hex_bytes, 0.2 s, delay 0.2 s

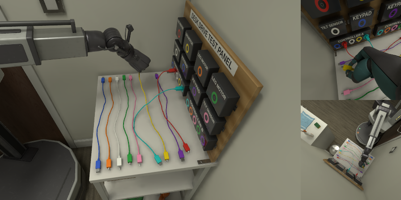R -25 501 731, 1 71 70, 86 35 -37, 0, tips 15 37 121, 16 63 122, 7 33 70, -8 28 64, -17 31 56. Base. Camera 644, 2 72 69, 100 -2 0

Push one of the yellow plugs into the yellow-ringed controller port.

82780271C7488C197DFEA800800800800800800800800800800800800800800800800800800
